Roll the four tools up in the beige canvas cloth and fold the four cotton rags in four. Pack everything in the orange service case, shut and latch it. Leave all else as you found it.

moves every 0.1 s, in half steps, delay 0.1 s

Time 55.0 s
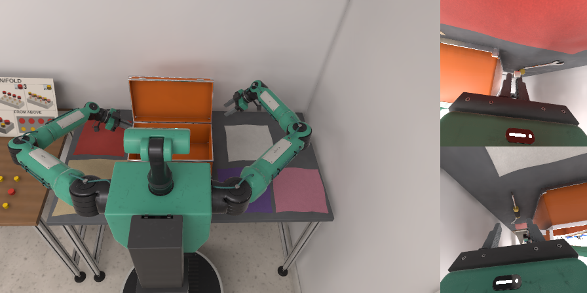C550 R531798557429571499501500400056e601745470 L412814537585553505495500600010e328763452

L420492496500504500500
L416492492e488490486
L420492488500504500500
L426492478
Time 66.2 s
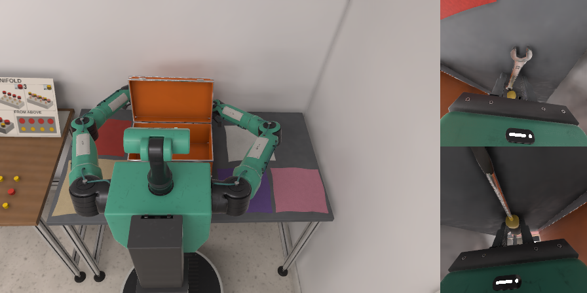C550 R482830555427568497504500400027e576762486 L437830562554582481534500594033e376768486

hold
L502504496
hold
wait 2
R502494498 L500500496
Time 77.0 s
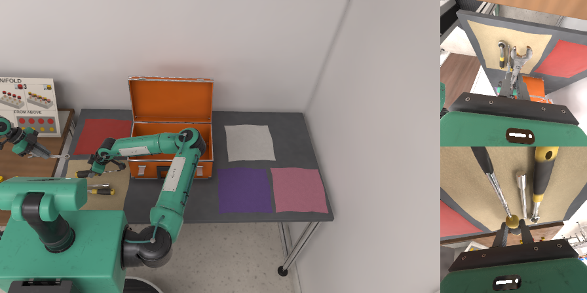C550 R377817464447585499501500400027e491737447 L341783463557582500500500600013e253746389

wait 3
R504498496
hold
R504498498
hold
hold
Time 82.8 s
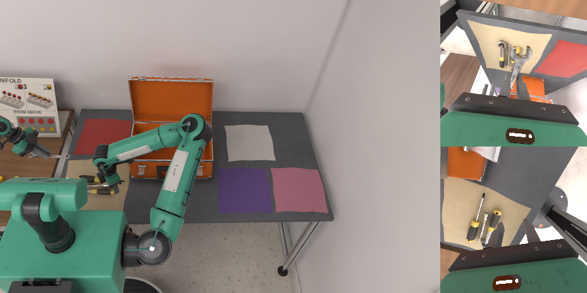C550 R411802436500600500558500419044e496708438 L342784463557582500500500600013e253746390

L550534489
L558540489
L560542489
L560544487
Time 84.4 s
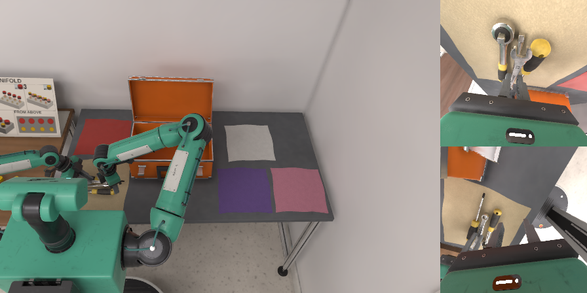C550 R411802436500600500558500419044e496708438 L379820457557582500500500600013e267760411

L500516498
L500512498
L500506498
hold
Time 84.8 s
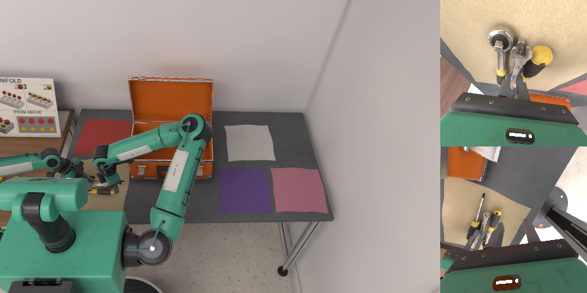C550 R411802436500600500558500419044e496708438 L379824457558582500500500600013e268762411

hold
L502498498
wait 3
L502500498
L502502498e506498506
L502502500e502496504
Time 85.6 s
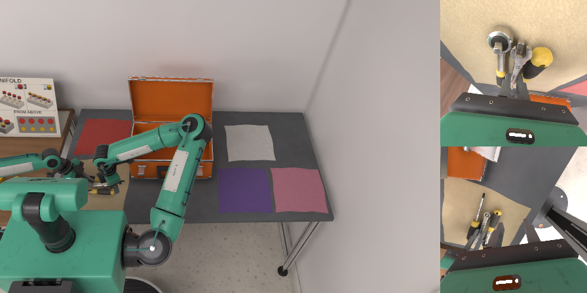C550 R411802436500600500558500419044e496708438 L379825457558582500500500600013e268762411

L502502500
hold
hold
hold
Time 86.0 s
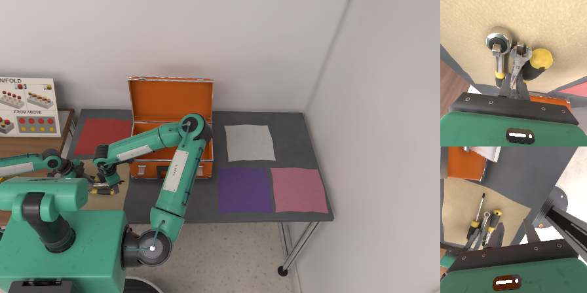C550 R411802436500600500558500419044e496708438 L379826457558582500500500600013e268762411

L500498498500500500510
L500498498500500500508
hold
L502498498
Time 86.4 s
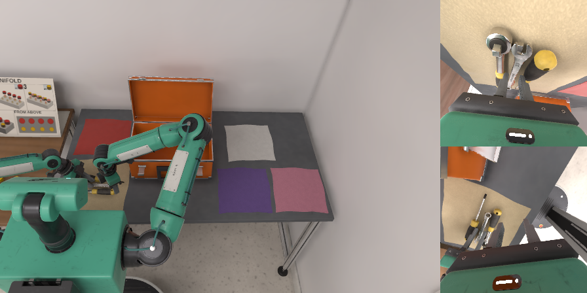C550 R411802436500600500558500419044e496708438 L379826457558582500500500600022e268762411

hold
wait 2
L502496498
R502490498e500490500 L502488498e502490504
R502472498e500474500 L502474498e502474504
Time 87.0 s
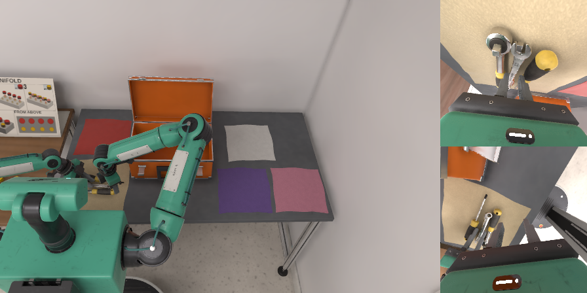C550 R411802436500600500558500419044e496708438 L379826457558582500500500600021e268762411

R502456496e500462500 L502458498e502462502
R502448496e502458500 L502448496e502458502
R502448498e502458500 L500448496e502456502
R500454500e500460500 L500452498e502458502
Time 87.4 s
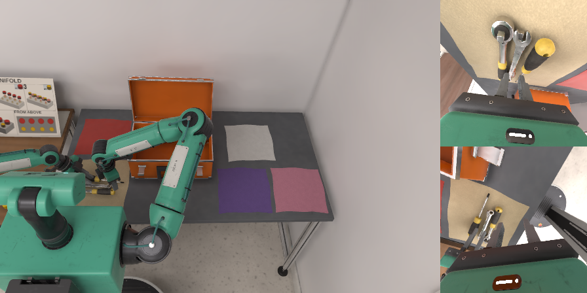C550 R411794436500600500558500419044e496700437 L379817457558582500500500600021e268754411

R500462498e500464502 L502460500e502464502
R502470498e498468504 L502470500e504466504
R502484498e498482506 L502484498e504480504
hold
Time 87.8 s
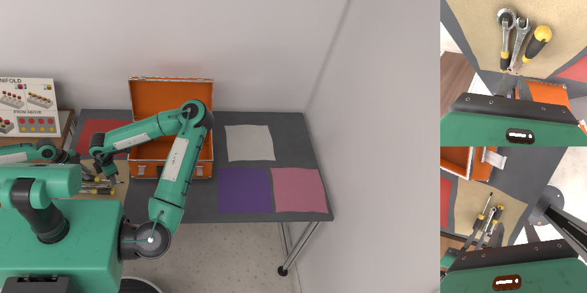C550 R411785436500600500558500419044e496691437 L379809457558582500500500600021e268745411

R502500498
hold
hold
R502500496502498500500 L498498496502502502500
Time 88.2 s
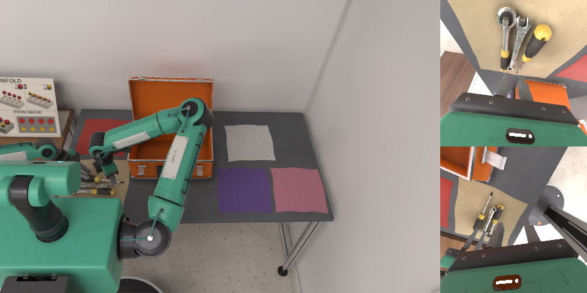C550 R411785436500600500558500419044e496690438 L379808457558582500500500600021e268744411

R502502496502496500500 L494498492504506504503
R500506496502494500500 L490500488508512508500
R500510494502490500500 L484502484512516510500
R500514494504488498500 L478502481514520512500
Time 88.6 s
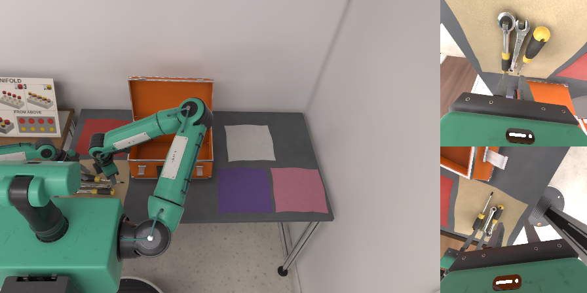C550 R411786436500600501560501420044e495691438 L377808456555584500505497600024e267743411

R500518492504486498500 L475500477514524514505
R500520490504482498500 L475500477516526516500
R500522492506480498500 L477502477516526516503
R500524492508480498500 L474502479516524516500
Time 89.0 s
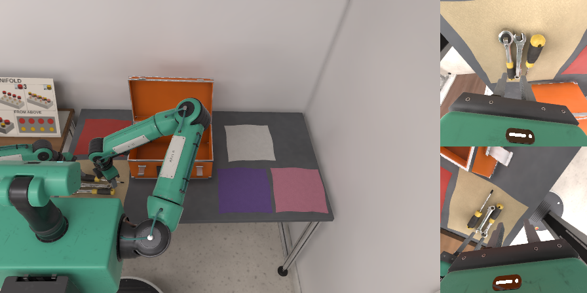C550 R411790435501600504569502428044e493692439 L372809451546589501523487596029e266741409

R500526492506478498500 L475502477516524516503
R500524490506478498500 L475502477516524514500
R500524490506480498500 L474500479516526514500e492486492
R498524492506480498500e480506506 L474500479518526516500e496484492
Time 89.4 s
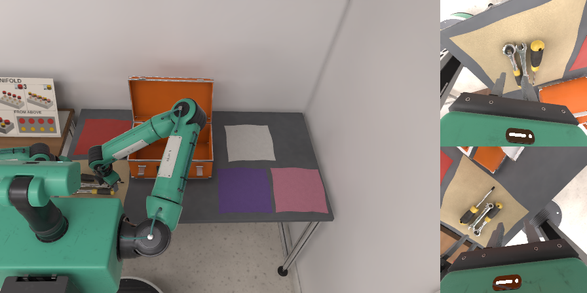C550 R411796433502600509580504440044e489695441 L366810447535593504543480588035e263739407

R500524492506480498497 L476500479518524516504e492488492
R500522492506480498500 L479502477516524516500
R500522492506480498500 L479502477514526516500
R500524490506480498500 L483506478512526514500
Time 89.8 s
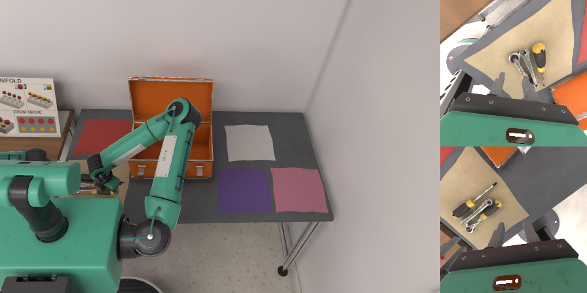C550 R410801432502599514588505454041e485696442 L360811443525596511562475575039e262736404

R498526490506478498500 L487508478510528514500
R498524492506478496500 L491510476510528516500
R500524492506480496500 L493510476510528516500
R500524490506480498500 L495510476510528516500
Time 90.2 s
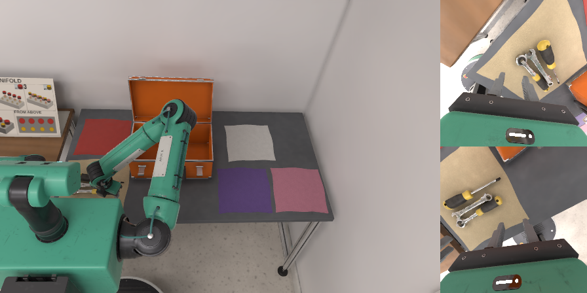C550 R409807430501598518595504469041e480699444 L356813438517598515578478558039e261736404

R500526490506482498500 L493510478508528516500e510498512
R500526492506482498500 L493512478508528516500e508496512
R500528492508482498500 L495510476510530516500e508498512
R502530492508484496500 L495510476510530514500
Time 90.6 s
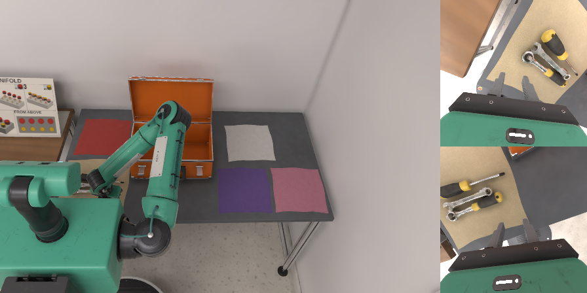C550 R409813429500597523599504483041e476702446 L354815434508598518591485538039e262736406

R500528492506486496500 L493510478508528514500
R500526494506488496500 L493514478508526514500
R502524494506488498500 L497518478510526514500
R502520494506490498500e482512504 L499520478510522510500
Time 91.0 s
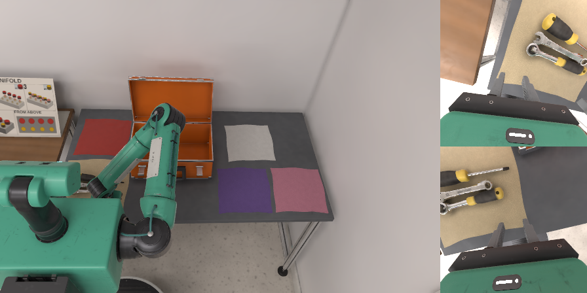C550 R409820428500596528600502495041e471707447 L352818429502597524598494516039e263737407

R504516494504492498500e482508502 L500520480508518508500
R502510496 L500516484506512506500
R502504498502498500500 L502512490504506502500
hold
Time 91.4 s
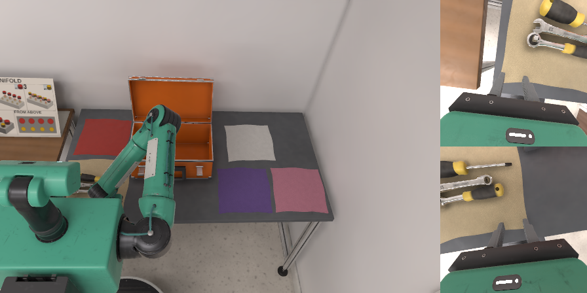C550 R409824427499595531600500501041e467709448 L352823425499595530600500502039e265740408

L500500498502502500500
hold
hold
R502500498
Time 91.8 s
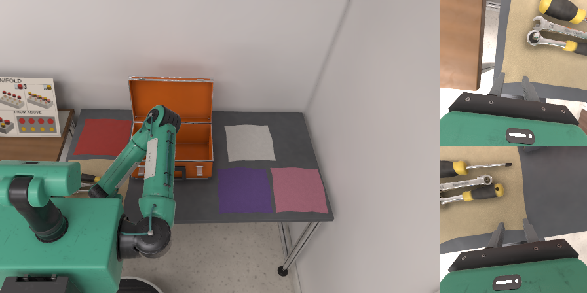C550 R409824427499595531600500502041e467709448 L352824425500595531600500500039e265741408

hold
L504498500
hold
hold
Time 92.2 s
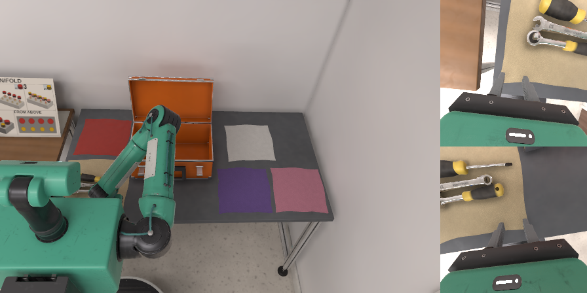C550 R409824427499595531600500502041e467710448 L352824425500595531600500500039e265741408

hold
R502502496 L502504498
R502508494 L502508498
R504514492 L502514498
R504518492 L504520496e508504510
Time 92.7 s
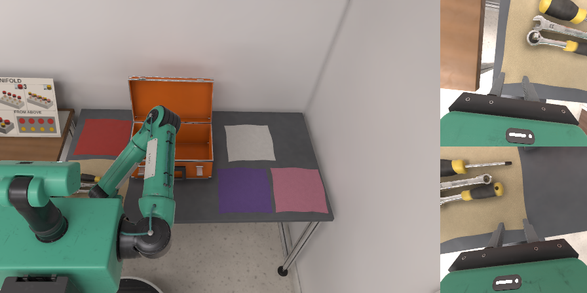C550 R409825427499595531600500501041e467711448 L352825425500595531600500501039e265742408

R504520492 L504520496e510506510
R504518494 L502516500e506508504
R504514496 L502512498e504508502
R502510496 L502508498e504506502
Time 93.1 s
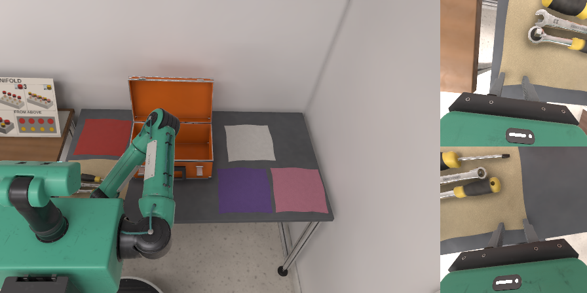C550 R410829425499595531600500501041e466715449 L352829425500595531600500501039e266743409

R502506498 L502506498e502506500
R502504498 L500504498
hold
hold
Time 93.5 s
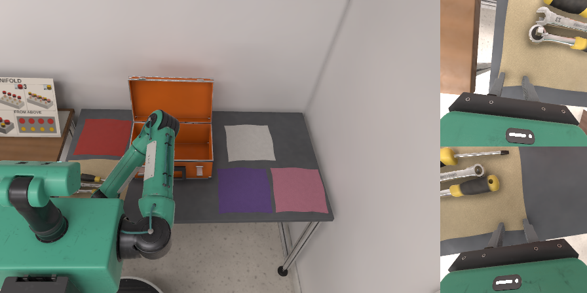C550 R410831425499595531600500501041e466717449 L352831425500595531600500500039e266744409

hold
hold
hold
R500498500
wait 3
R500500498
R500502498
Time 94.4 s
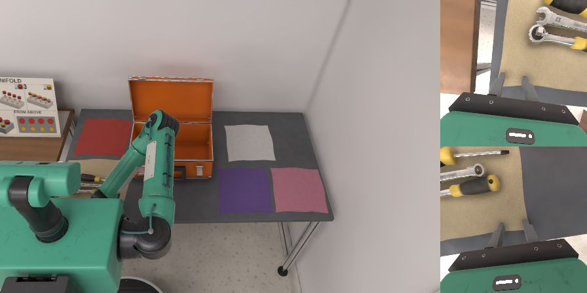C550 R410831425499595531600500502041e466717449 L352831425500595531600500500039e266744409

R502502498
R502502498500500500497
R502502498500500500496
R502500498500500500509
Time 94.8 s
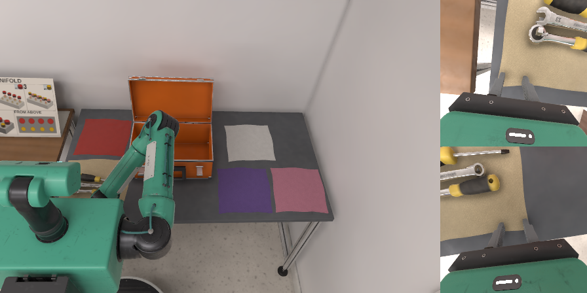C550 R409832425499595531600500502041e465717449 L352831425500595531600500500039e266744409

hold
hold
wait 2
R500502498500500500491 L504502498500498500493
R496502498500500500490 L508502498500498500490
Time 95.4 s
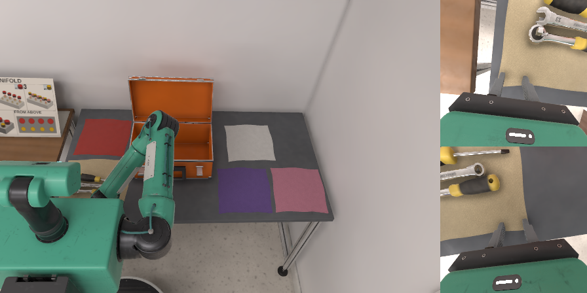C550 R409832425499595531600500502040e465717449 L352831425500595531600500501038e266744409

R494500498500500500490 L508502498498500500492
R494500498500500500490 L508502498498500500490
R494500498 L508502498500500500500
R496500498500500500490 L510502498500500500492
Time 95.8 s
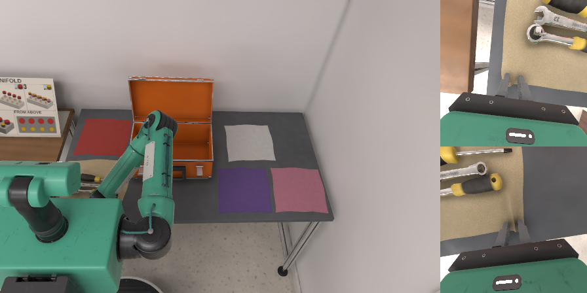C550 R408832425500595531600500502020e464717449 L354831425500595531600500501019e268745411

R496500500500500500490 L510502498
R494500500500500500495 L510502498500500500494
R492500500500500502495 L510502498500500500494
R494500498 L510502498
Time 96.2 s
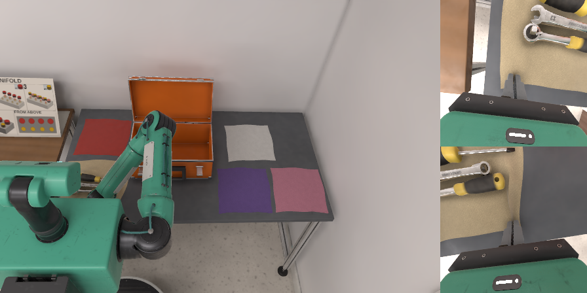C550 R406832425500595531600500502002e463718449 L355831425500595531600500501004e269746412

R498500498
hold
hold
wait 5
R500496500 L502498498
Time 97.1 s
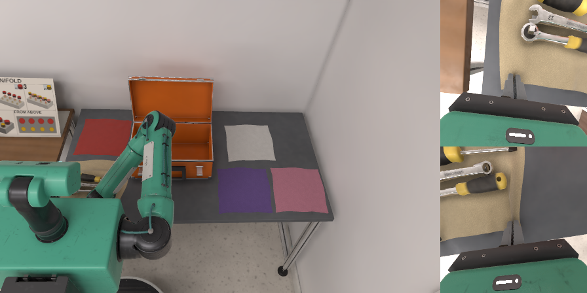C550 R406832425499595531600500502002e462718449 L356831425500595531600500501004e270746413

R500490502498500500500 L502494500498500500500
R500482504494500500500 L502482504494500500500
R502474506490500500500 L502472508490500500495
R502466510488500500500 L502466510488500500500
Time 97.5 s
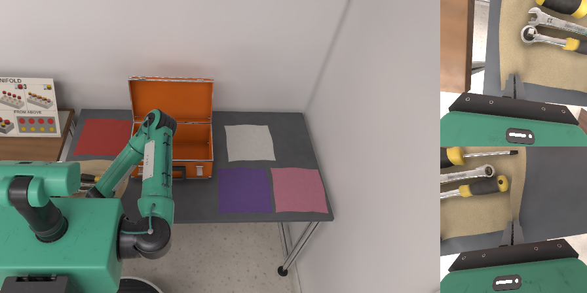C550 R405829426499596528600500502002e464716449 L356828426500596528600500501002e270745413

R502462514486500500500 L500462514486500502500e498458506
R500462518484500500500 L500462518482500502500e502456508
R501464522482500500500 L502464520482500500500
R501468524480500500500 L501466524480500500500
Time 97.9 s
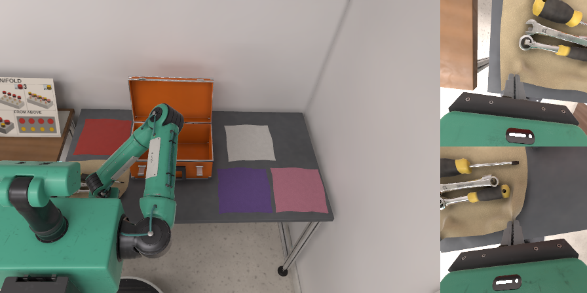C550 R405821430500599517600500501002e470707447 L356820430499599516600501501002e269736414

R501470526478500499500 L501468526480500500500
R501472528478500499500 L503472528478500499500
R501476530478500501500 L503476532478500499500
R501482532478500499500e528514501 L501482532478500501500
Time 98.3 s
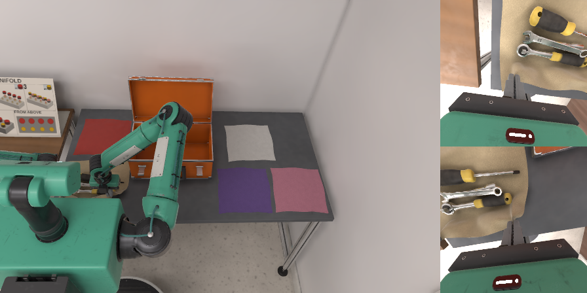C550 R405815436500600500600500501002e478704446 L356814436500600499600500501002e270730415

R501486534478500499500e520522502 L501486534478500501500
R501488534478500499500 L501488534478500499500
R503490534478500499500 L501492536478500499500
R501496536478500499500 L501496536478500499500e527502527
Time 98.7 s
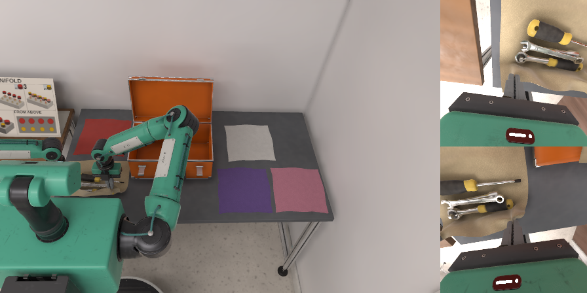C550 R405812445500598482600500501002e483708446 L356811444500598482600500501002e274729419

R501502536478500501500 L501500534478500499500e529506529
R501506534480500502500 L501506536480500500500e531514527
R501510534480500500500 L501510536482500502500e535518529
R501508532484500500500 L501510530484500502500e531514525
